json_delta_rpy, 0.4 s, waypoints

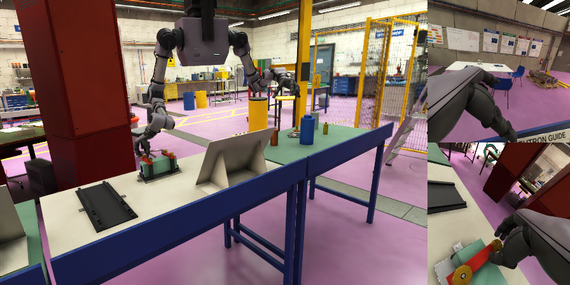R 164 -440 127, 0 0 -100, -75 -67 0, 35, tips 15 22 124, 23 72 125, 5 73 125, -11 41 64, -27 38 58. L 459 262 427, 40 -63 -66, -92 -32 -24, 96, tips 15 12 123, 26 -105 124, 5 -106 125, -16 -106 122, -40 -102 103. Base. Camera 1544 -568 569, -89 35 -28, 38 92 -4

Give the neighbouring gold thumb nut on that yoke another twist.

{"right": {"position": {"x": -0.7, "y": 0.0, "z": 21.0}, "rotation": {"roll": -0.1, "pitch": 0.1, "yaw": 11.5}, "grip": 0.35, "thumb": {"thumb_x": -0.2, "thumb_y": 0.6, "thumb_z": 0.1}, "index": {"index_x": -0.1, "index_y": -0.3, "index_z": 0.0}, "middle": {"middle_x": 0.0, "middle_y": -2.0, "middle_z": 0.4}, "ring": {"ring_x": -0.1, "ring_y": -0.5, "ring_z": 1.9}, "little": {"little_x": -0.1, "little_y": 0.4, "little_z": 1.1}}, "left": {"position": {"x": 0.1, "y": 0.1, "z": -0.2}, "thumb": {"thumb_x": -0.1, "thumb_y": -0.1, "thumb_z": 0.0}, "index": {"index_x": 0.0, "index_y": 0.1, "index_z": 0.0}, "middle": {"middle_x": 0.0, "middle_y": 0.1, "middle_z": 0.0}, "little": {"little_x": 0.0, "little_y": 0.1, "little_z": 0.0}}}
